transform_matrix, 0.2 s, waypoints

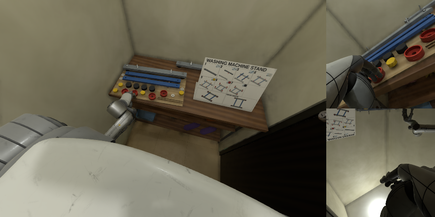R 79 -291 192, 44 -35 82, 51 85 9, 104, tips 9 -10 133, 25 112 135, 7 113 135, -11 113 131. L 465 404 39, 24 8 -97, -91 -31 -26, 83, tips 11 -1 134, 25 -101 135, 6 -101 135, -11 -102 131. Base. Camera 113 27 719, 49 20 -85, 38 -93 0
right matrix: 0.734 0.515 0.444 0.079 -0.385 0.853 -0.353 -0.291 -0.560 0.088 0.824 0.192; gripper: 0.104; thumb: 0.009 -0.010 0.133; index: 0.025 0.112 0.135; middle: 0.007 0.113 0.135; ring: -0.011 0.113 0.131
left matrix: 0.321 -0.915 0.244 0.465 -0.947 -0.310 0.083 0.404 -0.001 -0.258 -0.966 0.039; gripper: 0.083; thumb: 0.011 -0.001 0.134; index: 0.025 -0.101 0.135; middle: 0.006 -0.101 0.135; ring: -0.011 -0.102 0.131
base: 0.000 0.000 0.000

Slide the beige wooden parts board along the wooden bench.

right matrix: 0.734 0.515 0.444 0.079 -0.385 0.853 -0.353 -0.290 -0.560 0.088 0.824 0.192
left matrix: 0.322 -0.915 0.243 0.465 -0.947 -0.311 0.083 0.406 -0.001 -0.257 -0.966 0.020; gripper: 0.084; thumb: 0.010 -0.001 0.134; middle: 0.006 -0.102 0.135
